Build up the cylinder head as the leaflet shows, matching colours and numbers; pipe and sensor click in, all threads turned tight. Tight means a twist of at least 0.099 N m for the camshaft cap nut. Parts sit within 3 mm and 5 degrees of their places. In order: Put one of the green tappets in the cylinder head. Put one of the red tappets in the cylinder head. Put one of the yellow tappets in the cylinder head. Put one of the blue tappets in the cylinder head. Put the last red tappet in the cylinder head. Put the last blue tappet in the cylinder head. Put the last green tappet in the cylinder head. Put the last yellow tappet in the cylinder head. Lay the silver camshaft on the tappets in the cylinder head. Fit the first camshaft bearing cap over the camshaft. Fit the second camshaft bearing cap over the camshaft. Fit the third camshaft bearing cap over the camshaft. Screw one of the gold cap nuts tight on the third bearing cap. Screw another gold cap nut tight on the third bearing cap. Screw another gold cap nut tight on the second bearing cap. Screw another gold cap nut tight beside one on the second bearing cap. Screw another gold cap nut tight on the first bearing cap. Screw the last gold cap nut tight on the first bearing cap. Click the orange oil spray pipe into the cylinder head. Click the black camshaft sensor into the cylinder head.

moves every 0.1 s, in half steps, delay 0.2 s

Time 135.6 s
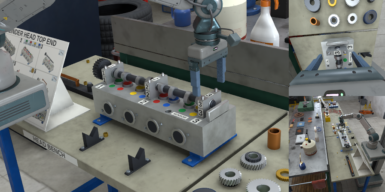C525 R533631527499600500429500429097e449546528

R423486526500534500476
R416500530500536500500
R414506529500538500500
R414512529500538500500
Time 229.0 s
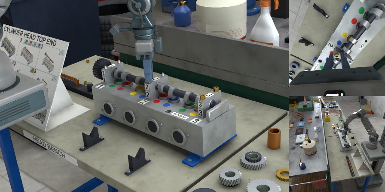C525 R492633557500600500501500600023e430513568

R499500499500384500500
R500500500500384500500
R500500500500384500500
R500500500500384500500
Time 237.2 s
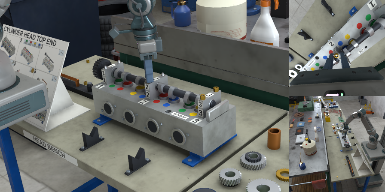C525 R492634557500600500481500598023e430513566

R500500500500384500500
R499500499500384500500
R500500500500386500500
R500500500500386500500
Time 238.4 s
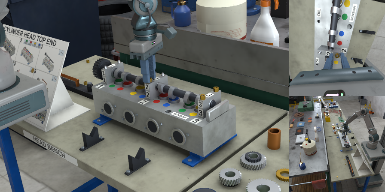C525 R492634557499600500458499409023e429516542

R500500500500474500500
hold
hold
hold
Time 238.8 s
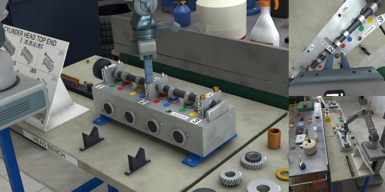C525 R492634557499600499508499400023e429518537

hold
R500500500500500500486
hold
R499500501503500500496
hold
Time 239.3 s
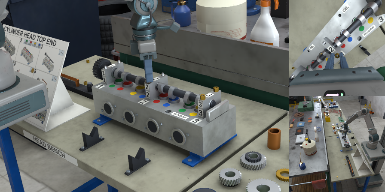C525 R492634557499600499508499400012e429518537

R500500500500524500495
R500500500500568500504
R500500500500602500500
R500500500500614500500
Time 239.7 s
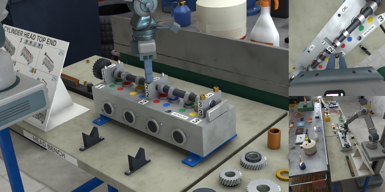C525 R492634557499600500502500400012e429518537

R500500500500616500500
R500500500499616499500
R500500500499616499500
R500500500500616500500
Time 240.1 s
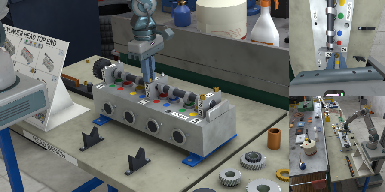C525 R492634557500600500431500427012e429515545

R500500500500616500500
R499500499500616500500
R499500499500616500500
R499500499500616500500
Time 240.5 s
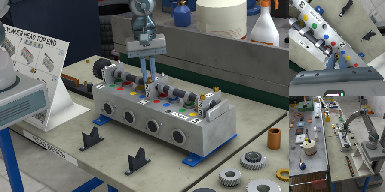C525 R492634557500600500400500503012e429514554

R500500500500614500500
R500500500500614500500
R501500499500616500500
R501500499500616500500
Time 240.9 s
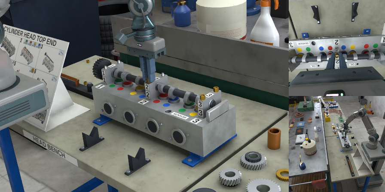C525 R492634556500600499435500576012e430513561

R501500499500616500500
R501500499500616500500
R501500499500614500500
R500500497500614500500
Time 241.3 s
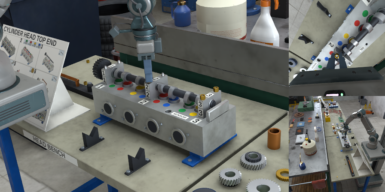C525 R492634556500600500513501599012e430514569

R500500497499616501500
R500500497499616501500
R500500497499616499500
R500500497499616499500
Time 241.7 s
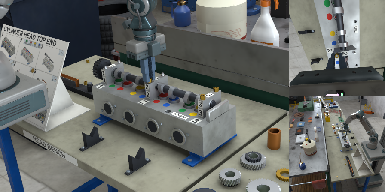C525 R492634556499600500582501557012e431515576

R500500497500616500500
R500500497499616501500
R500500497499616501500
R500500497499614501500
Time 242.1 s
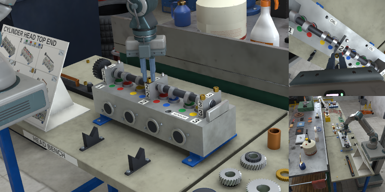C525 R492634556500600500597500477012e432517584

R500500497500614500500
R500500497500616500500
R501500499499592501500
R501500499497546500500
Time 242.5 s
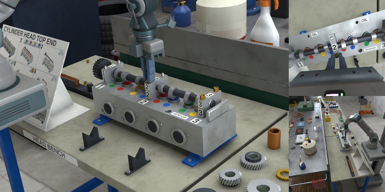C525 R492634556500600501548501412012e433521593

R501500499499512499500
hold
hold
R500500497500498500511
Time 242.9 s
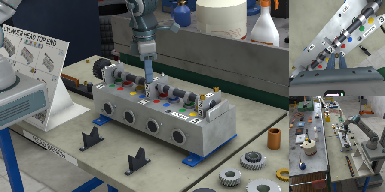C525 R492634556500600500508500400012e434524598

hold
hold
hold
R499500501500474500500
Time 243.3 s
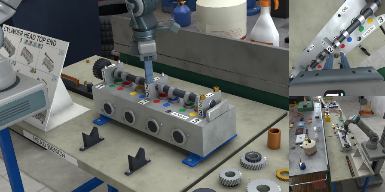C525 R493634556500600500508500400023e434524598

R499500501500430500500
R500500500500398500500
R500500500500386500500
R500500500500384500500
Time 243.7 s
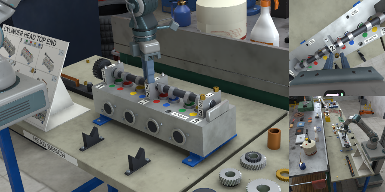C525 R492634556500600500530500405023e433522595

R500498500500384500500
R500498500500384500500
R500500500500384500500
R500500500500386500500
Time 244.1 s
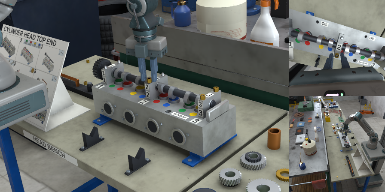C525 R492634556500600500595500468023e432518587

R499500499500386500500
R500500500500384500500
R500500500500384500500
R500500500500384500500
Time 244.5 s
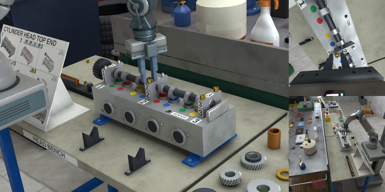C525 R492634556500600499587501549023e431515579

R500500500500384500500
R500500500500384500500
R500500500500386500500
R500500500500386500500
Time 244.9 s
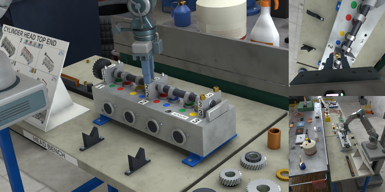C525 R492634556500600499522501598023e431514571

R499500499500384500500
R499500499499384501500
R500500500500384500500
R501500501500384500500
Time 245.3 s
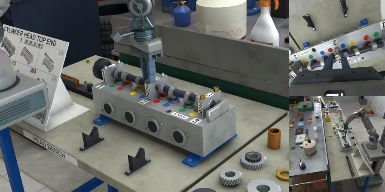C525 R492634556500600500451501587023e430513563

R500500500500386500500
R499500501500386500500
R499500501500384500500
R499500499500384500500
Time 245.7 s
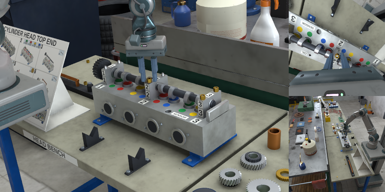C525 R492634556500600500401500512023e429513556

R499500499500384500500
R500500500500386500500e500510453
R500500500500386500500
R500500500500384500500
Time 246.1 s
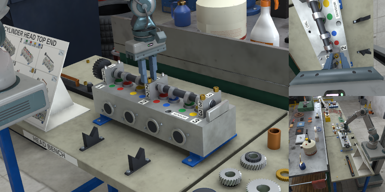C525 R492634556500600500425500434023e429515548

R500500500500384500500
R500500500500410500500e501516458
R500500500500454500500
R500500500
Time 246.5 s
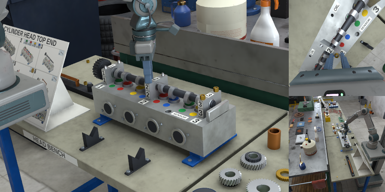C525 R492634556499600500497500400023e429517538

hold
hold
R500500500501502501486
R500500500
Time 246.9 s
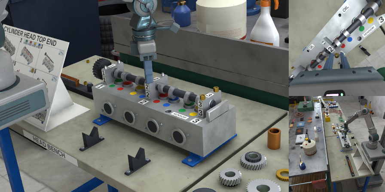C525 R492634557500600500509500400023e429518535

R500500497500500500496
hold
R500500500500526500496
R500500500500570500500
R500500500500602500500
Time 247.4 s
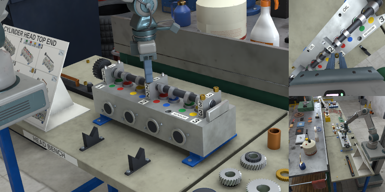C525 R492634557499600500509500400012e429519535

R500500500500614500500
R500500500500616500500
R500500500500616500500
R500500500500616500500
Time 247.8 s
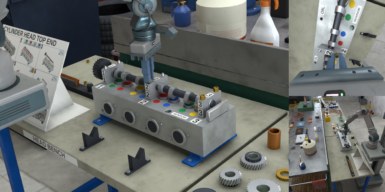C525 R492634557500600501448500414012e429516541

R500500500500616500500
R500500500500616500500
R500500500499614501500
R499500499499614501500
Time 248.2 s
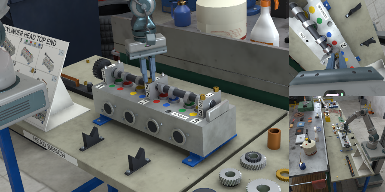C525 R492634557500600501402501482012e429514550

R499500499500616500500
R499500499500616500500
R499500499500616500500
R499500499500616500500
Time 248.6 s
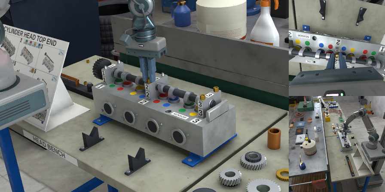C525 R492634557500600500421501561012e430513558

R499500499500616500500
R499500499500614500500
R497500500500614500500
R499500501501616501500
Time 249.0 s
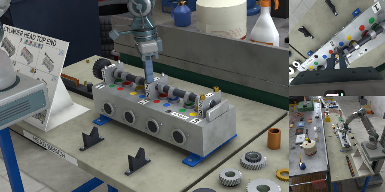C525 R492634557501600499482501598012e430513566

R499500501501616501500
R499500501500616500500
R499500501500616500500
R499500501500616500500
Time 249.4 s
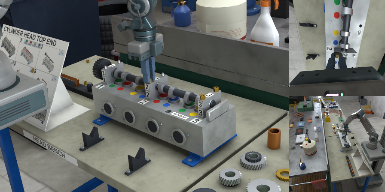C525 R492634556500600499561500579012e431514574

R499500501501614501500
R500500500501614501500
R500500500500616500500
R500500500499616501500
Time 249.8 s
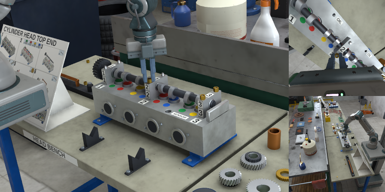C525 R492634556500600500600500498012e432516582

R500500500500616500500
R501500501500616500500
R501500501500616500500
R501500501500600500500
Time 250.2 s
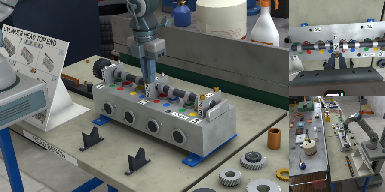C525 R492634556499600500565501424012e433520590

R501500501500572500500
R500500500500542500500
R500500500500518500500
R500500500500506500500
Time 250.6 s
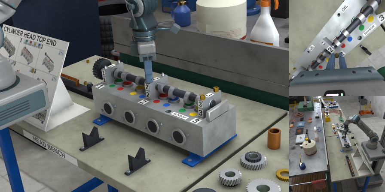C525 R492634556500600500501500400013e434524598

hold
hold
R500500500500502500513
hold
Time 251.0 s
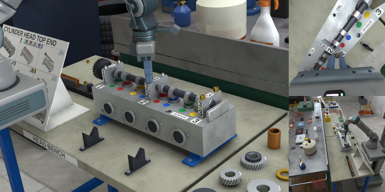C525 R492634556500600500494500400013e434524599

hold
hold
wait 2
R494476508500488500506
R488452519500474500500
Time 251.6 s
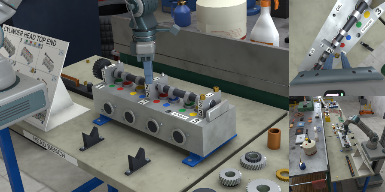C525 R493634556500600500493500400026e434524599

R476450536500450500500
R466464551500428500500
R463476563499416501500
R462480564499414501500
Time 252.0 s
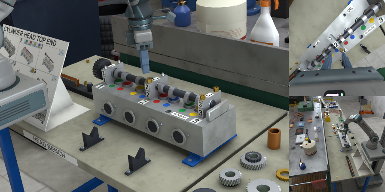C525 R489626562500600500519500402032e428519598

R460486563500414500500
R460490563500414500500
R462494561500414500500
R463496563501414501500
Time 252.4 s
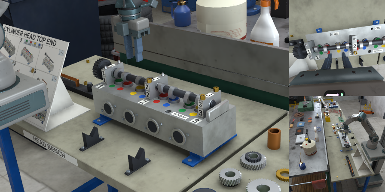C525 R481622575500600500573500431032e416510596

R463498563501414501500
R462498561500416500500
R460500563500416500500
R462504564499414501500
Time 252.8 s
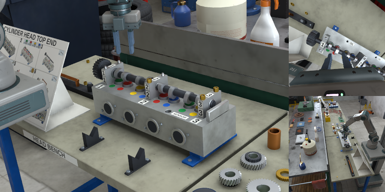C525 R474622589500600500599500487032e408506594

R463508563499414501500
R463508563500414500500
R460510563501416501500
R462512561501416501500
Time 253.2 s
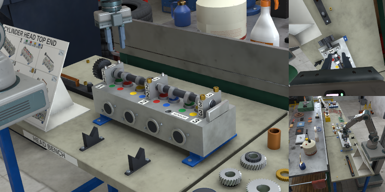C525 R466623602500600498588501548032e404504593

R463518563500414500500
R462520561500414500500
R460524563500414500500
R462528561501416501500
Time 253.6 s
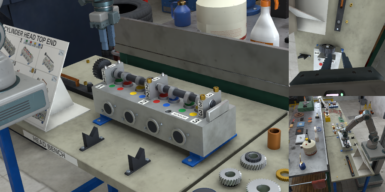C525 R459626615500600499543501590032e402503593

R463534563501416501500
R463542563500414500500
R462552564500414500500
R462564561500416500500
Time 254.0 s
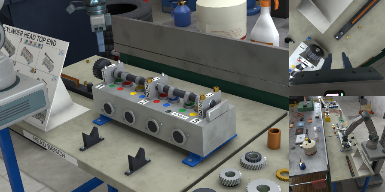C525 R451632629500600499483501598032e404505597

R466578554500424500500
R470590547500436500500
R479600536501454501500
R487602521501472501500
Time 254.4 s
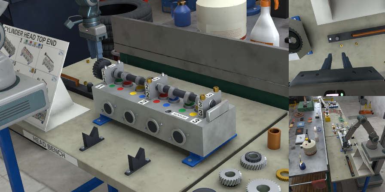C525 R445645640501600499436502577032e410512607

R496590507
R499572501
R500540500
R500514500
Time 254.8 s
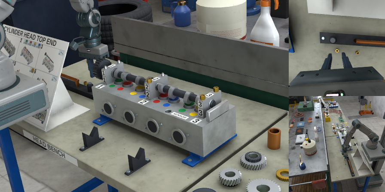C525 R442667645500600499419501559032e419525619

hold
hold
hold
R500514500
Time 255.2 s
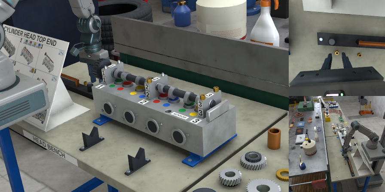C525 R441670645500600499420501560032e421529621

R500528500500502500500
R501532501
R501526501
R501514499
hold
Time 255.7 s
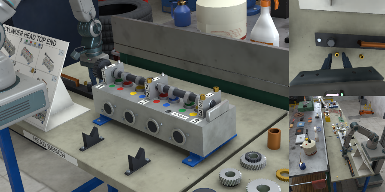C525 R442674645500600499420501560032e423533624

R499500499
hold
hold
hold
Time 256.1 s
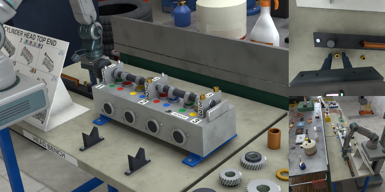C525 R442677645500600499420501560032e423534624

R500500500500500500477
hold
hold
hold
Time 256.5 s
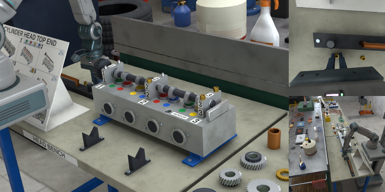C525 R442677645501600499420501560012e423534624

R500500500500500500495
R500500500500500500504
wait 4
R500466500
R501432499
R504404493500496500500
R510394488500490500500
R522392477500478500500
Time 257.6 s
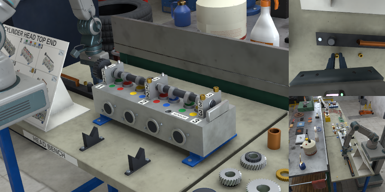C525 R442672645501600499420501560012e421529621

R531398463500468500500
R542410449499458501500
R550420439499452501500
R557430432499444501500
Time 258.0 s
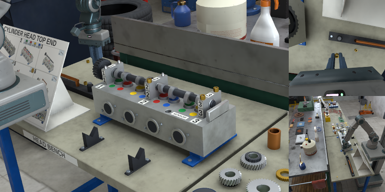C525 R445648640501600500412501548012e415514606

R560438427500438500500
R564450422500434500500
R567458420499432501500
R570464417499430501500
